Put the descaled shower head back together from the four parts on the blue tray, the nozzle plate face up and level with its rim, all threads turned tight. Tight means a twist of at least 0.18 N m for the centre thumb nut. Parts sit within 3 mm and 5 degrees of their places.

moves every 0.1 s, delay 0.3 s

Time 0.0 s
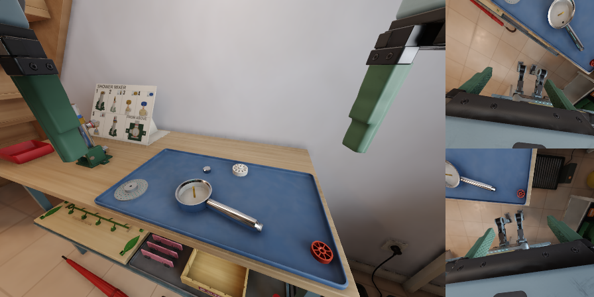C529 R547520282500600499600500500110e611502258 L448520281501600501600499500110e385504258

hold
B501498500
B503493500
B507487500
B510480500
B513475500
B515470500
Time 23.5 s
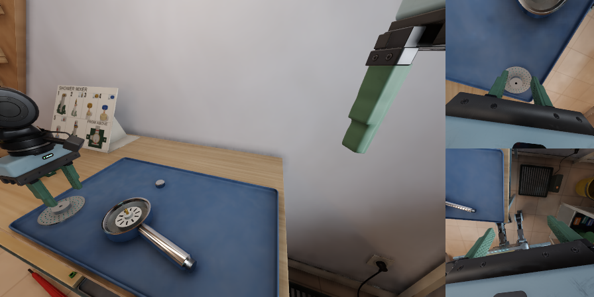C529 R547520283500600499600500500110e611502259 L402571318500600500482500402047e366539254

hold
L500502500
hold
hold
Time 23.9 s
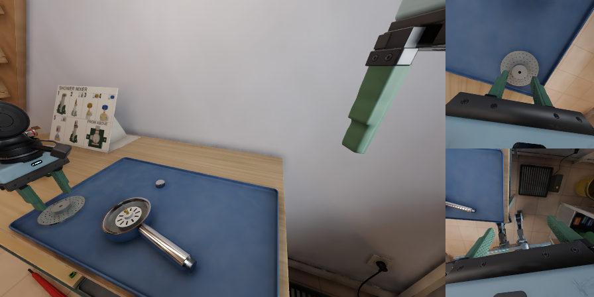C529 R547520283500600499600500500110e611502259 L391577320500600500482500402047e364542251

hold
L501503500
L501508500
L500514500
L500517500
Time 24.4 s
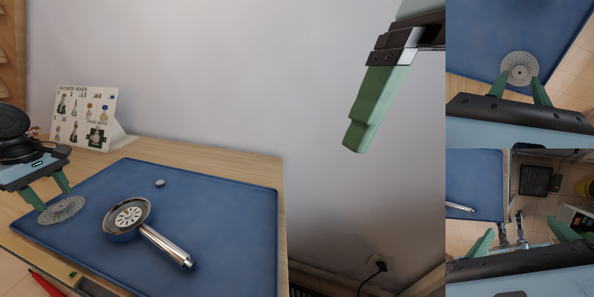C529 R547520283500600499600500500110e611502259 L391577320500600500482500402047e364542250

L500514500
L500509500
hold
hold
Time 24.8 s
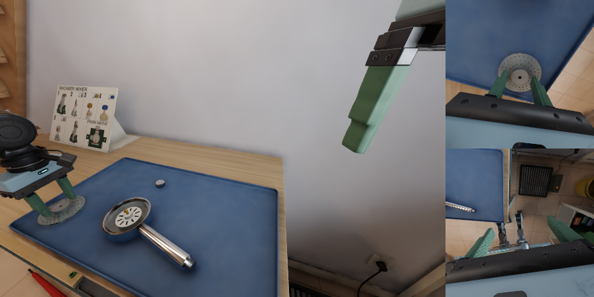C529 R547520283500600499600500500110e611502259 L391583320500600500482500402047e363544250

L500500500500500500481
hold
hold
hold
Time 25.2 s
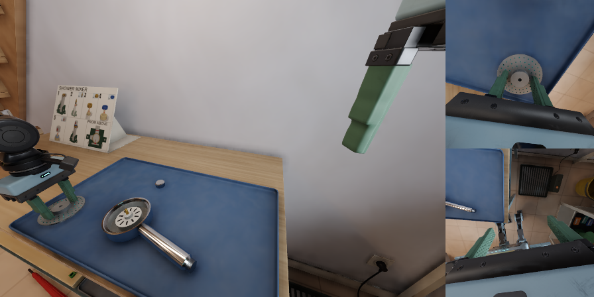C529 R547520283500600499600500500110e611502259 L391584320500600500482500402046e363545250

hold
L500500500500500500493
L500500500500500500504
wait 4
L501492500
L503483500
L513472498e504488506
L525466496e506485509
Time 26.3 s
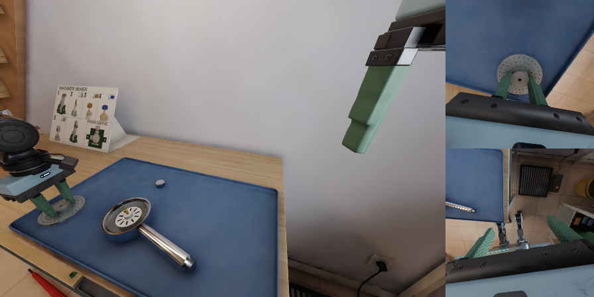C529 R547520283500600499600500500110e611502259 L391584320500600500482500402034e363545250

L537469493e510487513
L546478492e511490515
L550485491e513490517
L552490490e515491519
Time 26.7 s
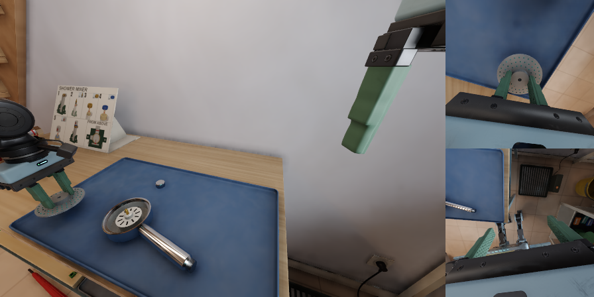C529 R547520283500600499600500500110e611502259 L395576319500600500482500402034e365540252

L552495490e516494520
L552499491e518495521
L549503492e518496520
L543506492e518496518
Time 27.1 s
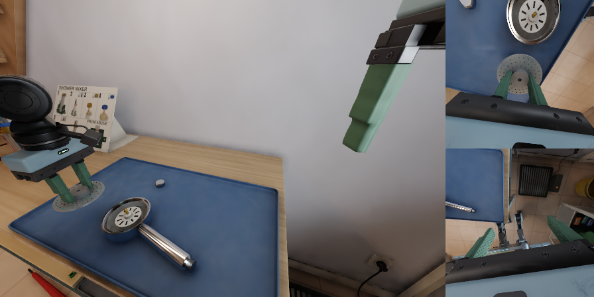C529 R547520282500600499600500500110e611502258 L415566315499600500482500402034e370536259

L529508494
L515509497
L505507499
L501504500
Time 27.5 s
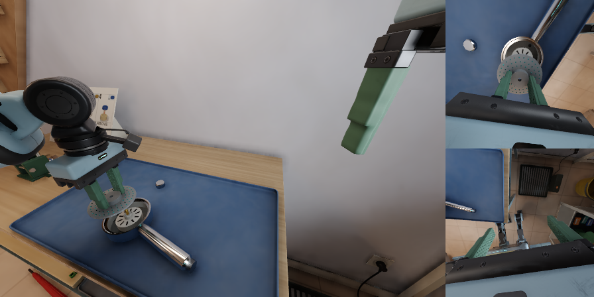C529 R547520283500600499600500500110e611502259 L439568311499600500482500402034e378534268

hold
hold
hold
hold
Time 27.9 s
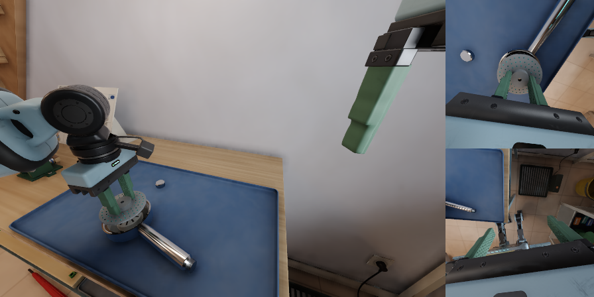C529 R547520283500600499600500500110e611502259 L443570310500600500482500402034e380535270

hold
L499501500
L499503500
L500505500
L500505500
L500505500
L500505500
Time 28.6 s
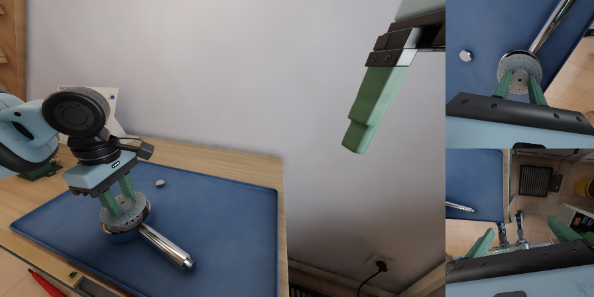C529 R547520283500600499600500500110e611502259 L442571310500600500482500402034e380535270

L500505500
L500505500
L500505500
L500504500
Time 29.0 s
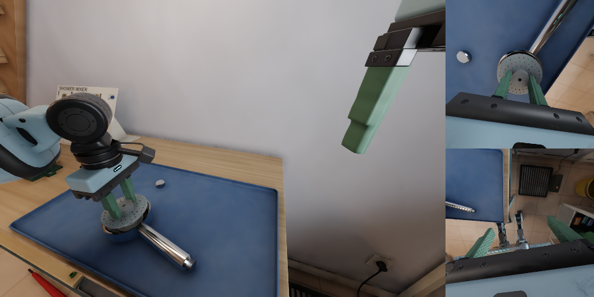C529 R547520283500600499600500500110e611502259 L442573310500600500482500402034e379536270

L500504500
L500505500
L500505500
L500505500
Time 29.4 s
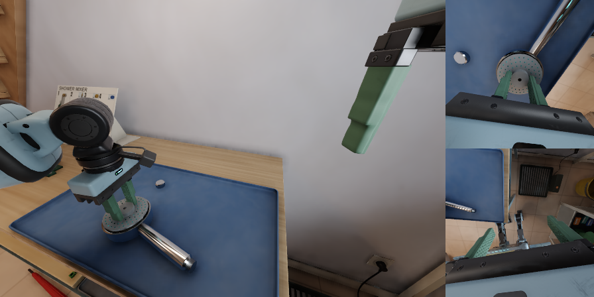C529 R547520283500600499600500500110e611502259 L442575310500600500482500402034e379537270

L500504500
hold
hold
L500500500
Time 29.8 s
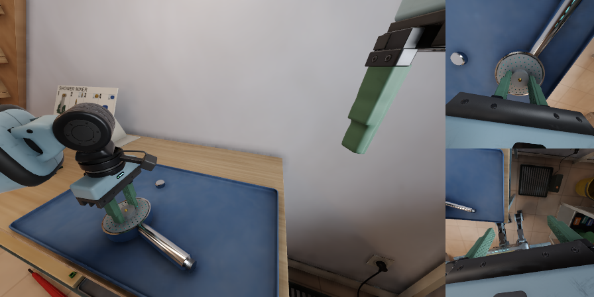C529 R547520283500600499600500500110e611502259 L442578310500600500482500402034e379538270

hold
hold
hold
L500500500500500500510
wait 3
R497501500500499500460 L500497500
R490504501501497500460 L500491500
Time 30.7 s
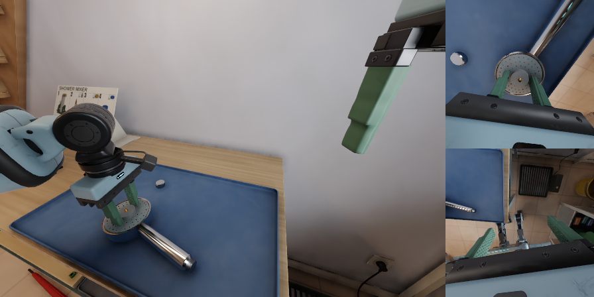C529 R547520283500600499600500500110e611502259 L442578310500600500482500402043e379538270

R480510502503494500460 L501484505500495500500
R467516504505490500462 L502480515500482500500
R457521505507486501500 L503482525500469500496
R452524506508483501500e473507525 L504489530500461500500e517489512
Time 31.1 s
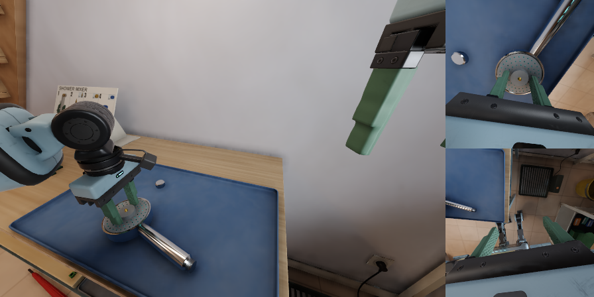C529 R545521283500600500600500502086e610502259 L442576310500600500482500402044e379538270

R451526506509482502500 L505496531501457501500e519490513
R451527506510481503500 L505500531501456501500e519494513
R452527505510480504500 L505503530501457500500e518497512
R453528505509479505500 L504505529501457500500e517498511
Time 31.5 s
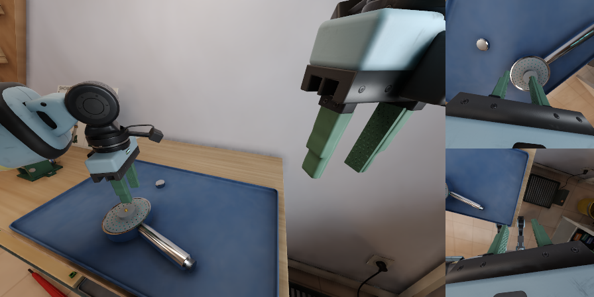C529 R528530285498600509598500522048e600503268 L444569319500600499523499403040e385534274

R453530505509479506500 L504508529501457500500e518501512
R454531505509479506500 L505512530501458500500e519503512
R456534504508480506500 L504516526500463500500e518504512
R458537504507481507500 L503513517501473500500
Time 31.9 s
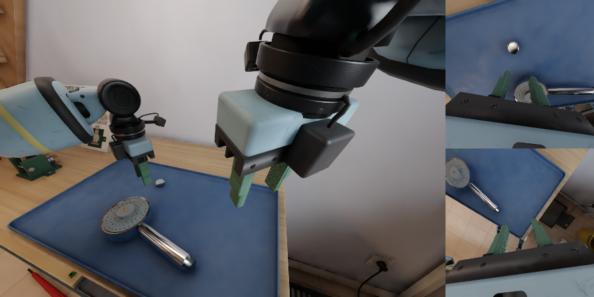C529 R507541287489597521587500549048e589507276 L446569332500600500577500437040e393531279

R462539503506482507500 L501510508501484500500
R470540502505484506500 L500507503
R479536502504488505500
R489527502502492504500 L501501500500500500500
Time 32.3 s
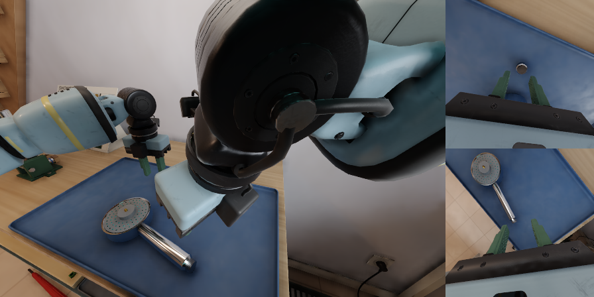C529 R490554288475593526571499570048e579515284 L448574342500600499598499481040e400533283

R496516501501495502500
R499507501 L500500500
R500502500
hold
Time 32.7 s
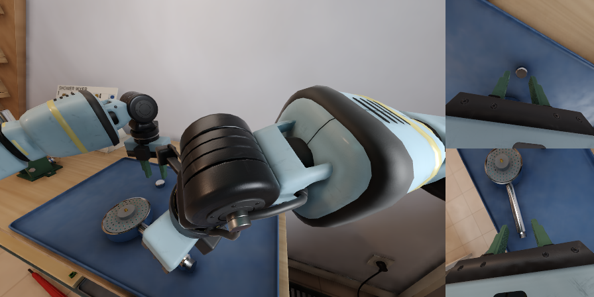C529 R478571288461589525554500584048e576526288 L448577344500600500600500491040e401534284

hold
hold
R500503499 L502504500
R500507497 L503509499
R500514496 L502515499
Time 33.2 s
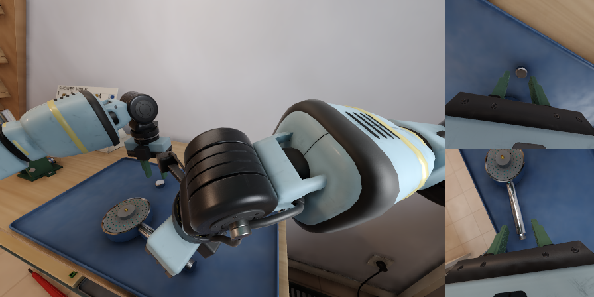C529 R478573289460588524552500585048e576528289 L448577344501600500600499491040e401534284

R499518497 L501518499
R499520499 L500517500
R500518499 L500511500
R501514499 L500505500
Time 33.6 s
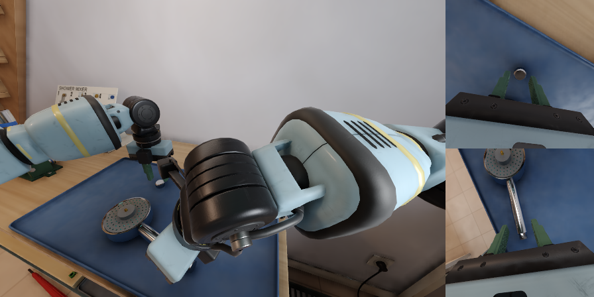C529 R478576288460588524552500585048e576529289 L449581344500600500600500491040e400536284

R500508500
R500504501
hold
hold
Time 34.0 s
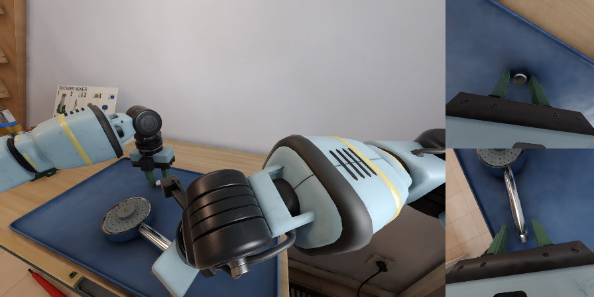C529 R478583287460589524552500585048e576533290 L449586343500600500600499491040e400538284

R500500500500500500460 L500500500500500500460
R500500500500500500460
R500500500500500500460
R500500500500500500472
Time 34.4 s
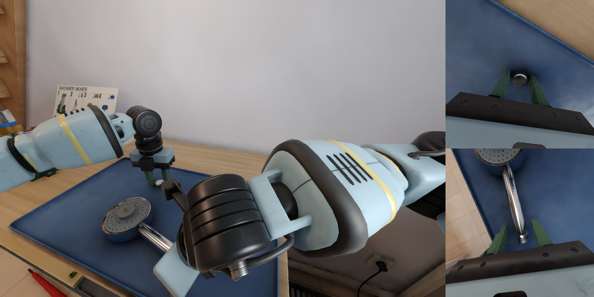C529 R478584287460588524552500585048e576534290 L449586343500600500600499491040e400538284

hold
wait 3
L500492500500498500500
L500483499500493500500
L499473495500480500500
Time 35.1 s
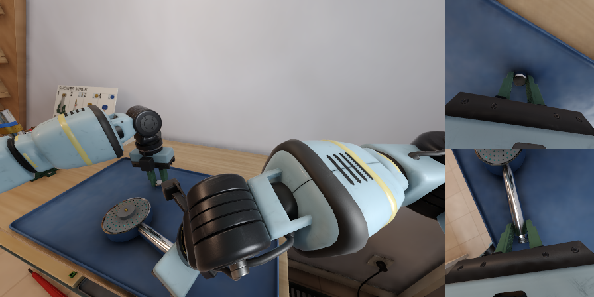C529 R478584287460588524552500585027e576534290 L449586344501600500600499491027e400539284

L498467489500467501500e495481494
L497469480500460501500e489479489
L495477473500457500500e482484486
L494486470500457500500
